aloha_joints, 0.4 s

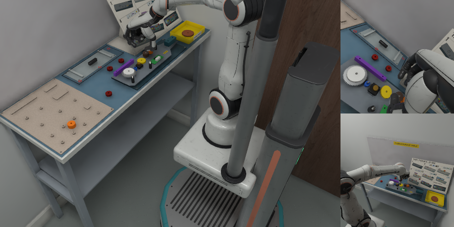R joints 22 -5 119 17 42 -57, 560 -115 85, 0 0 -100, 100 9 0, 27, tips 23 32 156, 24 99 157, 8 62 106, -14 57 94, -30 56 84. Torso joints 384. Base. Camera -232 810 872, 40 -59 -70, -83 -56 0
[0.385, -0.089, 2.073, 0.301, 0.735, -0.989, 0.20, 0.023, 0.032, 0.156, 0.024, 0.099, 0.157, 0.008, 0.062, 0.106, -0.014, 0.057, 0.094, -0.030, 0.056, 0.084, 0.384, 0.000, 0.000, 0.000]

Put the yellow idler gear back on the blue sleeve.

[0.386, -0.083, 2.083, 0.317, 0.718, -1.000, 0.13, 0.023, 0.037, 0.155, 0.024, 0.093, 0.155, 0.008, 0.062, 0.103, -0.014, 0.057, 0.091, -0.030, 0.056, 0.083, 0.384, 0.000, 0.000, -0.001]
